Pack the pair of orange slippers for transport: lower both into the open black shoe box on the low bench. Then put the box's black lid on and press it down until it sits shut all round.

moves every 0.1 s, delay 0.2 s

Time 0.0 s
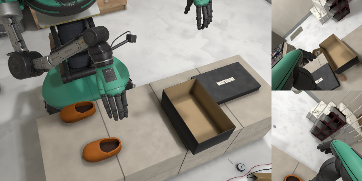C551 R479657362500600500537500407096t515488623i521606624m504606625r487607622l472604602e396651397 L555648460500600500463500593096t515512623i521394624m504394625r487393622l472396602e508649538

hold
R500504500e505510507 L500503500e500506497
R501512500e514526517 L500510500501500500500e500516492
R501518501e521537524 L500516500e501524489
R501513500e524534525 L500513499500500500500e501524489
R500502501e521521523 L500504500e501516492
Re513507515 L499498501499500500500
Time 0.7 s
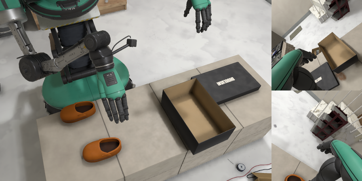C551 R479662362500600500537500407096t515488623i521606624m504606625r487607622l472604602e400659403 L555652460499600501463499593096t515512623i521394624m504394625r487393622l472396602e508654536

R500496501
hold
hold
hold
L490510485
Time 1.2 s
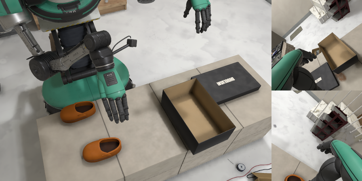C551 R479662362500600500537500407096t515488623i521606624m504606625r487607622l472604602e406664409 L554652460500600500463500593096t515512623i521394624m504394625r487393622l472396602e508658533

L481520469500501500500
R499500500 L480527458
L485527457
L488524462499501499500
L488519469
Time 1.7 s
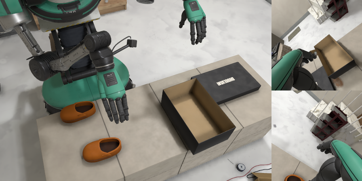C551 R479662362500600500536500407096t515488623i521606624m504606625r487607622l472604602e406664409 L549659450499600500464499593096t515512623i521394624m504394625r487393622l472396602e508658533

L488516474
L488516475500501500500
L486516475
L484516475
L481516476
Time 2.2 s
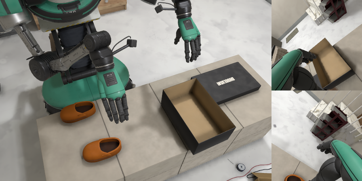C551 R479662362500600500536500407096t515488623i521606624m504606625r487607622l472604602e406665409 L543669435500600500465500594096t515512623i521394624m504394625r487393622l472396602e513658530

L481516476
L479515477499501500500
L478514478
L476514479
L476514480
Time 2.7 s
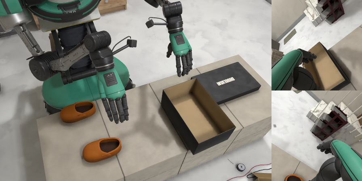C551 R479662362500600500536500407096t515488623i521606624m504606625r487607622l472604602e406665409 L533678422499600500466499594096t515512623i521394624m504394625r487393622l472396602e518657525

L475513482499501500500
L474512484
L473511485
L472511485
L464513484500501500500
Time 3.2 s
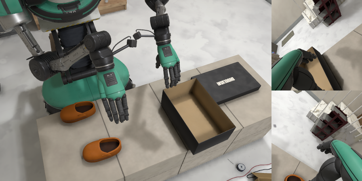C551 R479662362500600500536500407096t515488623i521606624m504606625r487607622l472604602e406665409 L520685413500600500467500594096t515512623i521394624m504394625r487393622l472396602e521659518

L456515482
L454518477500501500500
L457520472
L461523467500502500500
L463525465
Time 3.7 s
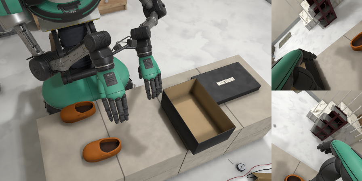C551 R479662362500600500536500407096t515488623i521606624m504606625r487607622l472604602e406665409 L501693403500600500468500595096t515512623i521394624m504394625r487393622l472396602e518667507

L464526463
L464526463499501501500
L464526463
L464527463499501500500
L464527462499501500500
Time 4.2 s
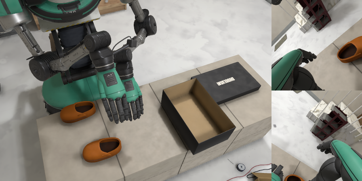C551 R479662362500600500536500407096t515488623i521606624m504606625r487607622l472604602e406665409 L483705385500600500470500595096t515512623i521394624m504394625r487393622l472396602e506677488

L464527462e475503465
L464526463499502501500e486496461
L464527463e493490457
L467529464e487489459
L469530468500501500500e478491466
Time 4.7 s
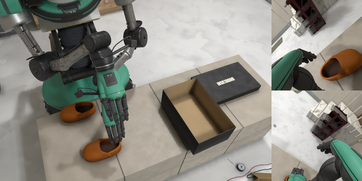C551 R479662362500600500536500407096t515488623i521606624m504606625r487607622l472604602e406665409 L464718367500600500472500596096t515512623i521394624m504394625r487393622l472396602e494679470

L480520480
L492508492
hold
hold
hold
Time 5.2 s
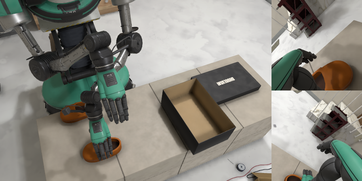C551 R479662362500600500536500407096t515488623i521606624m504606625r487607622l472604602e406665409 L454728356501600500474500596096t515512623i521394624m504394625r487393622l472396602e487675455

L501512502500499501500
L501523504
L501527504500499500500
L501523502
L500521501
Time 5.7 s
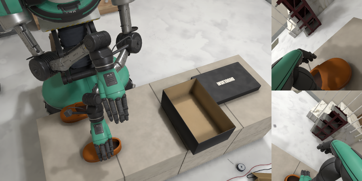C551 R479662362500600500536500407096t515488623i521606624m504606625r487607622l472604602e406665409 L454734357499600500473499596096t515512623i521394624m504394625r487393622l472396602e487676456

L500520501
L499512500
L500505500
hold
Lt500498501i500502501m500503500r500503500l500502501
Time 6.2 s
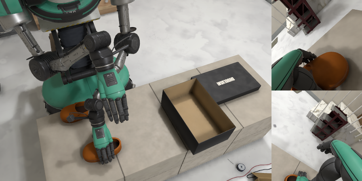C551 R479662362500600500536500407096t515488623i521606624m504606625r487607622l472604602e406665409 L455743357500600500472500596096t515512623i521394624m504394625r487393622l472396602e484676456

Lt500492501i500508501m500508500r500508500l500506503
Lt500489501i500511501m500512500r500512500l500508504
Lt500488501i500513500m500512500r500512500
Lt500488500i500511500m500512500r500512500l500504502
Li500512500m500512500r500512500l501507503
Lt500492501i500503501m500501500r500501500
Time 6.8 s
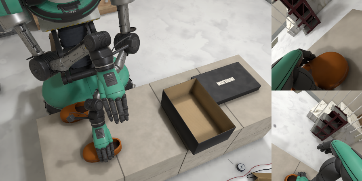C551 R479662362500600500536500407096t515488623i521606624m504606625r487607622l472604602e406665409 L455743357500600500472500596081t515502624i521406625m504405625r488405622l472403606e484676456

Lt500474500i500510501m500503500r500502500
Lt501457496i499517500m500506499r500503500
Lt502456494i499522499m500510499r500505500
Lt502458493i499525498m500513499r500506500l500501500
Li500526497m501515498r501507500l500503500
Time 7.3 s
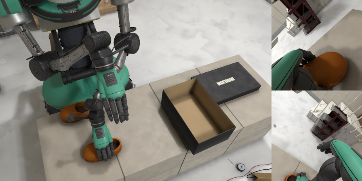C551 R479662362500600500536500407096t515488623i521606624m504606625r487607622l472604602e406665409 L455743357500600500472500596072t516496625i521409626m504408625r487409622l473410609e484676456

Lt501462492i500527497m501516498r501508500l500504500
Lt501461490i500528496m501516497r501507500l500505500
Lt501460489i500528496m500516497r500507500l500506500
hold
Lt502463490i499525496m500514498r500507499
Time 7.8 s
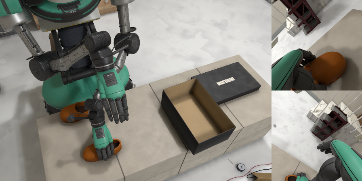C551 R479662362500600500536500407096t515488623i521606624m504606625r487607622l472604602e406665409 L455743357500600500472500596060t516489625i521414625m504414625r488414622l473415609e484676456

Lt502468492i499522497m500512498
L499498500t501475495i499517498m500510499
Lt501481497i500513499m500506500
Lt500485498i500510499m500504500
Lt500489499i500509500r500503500
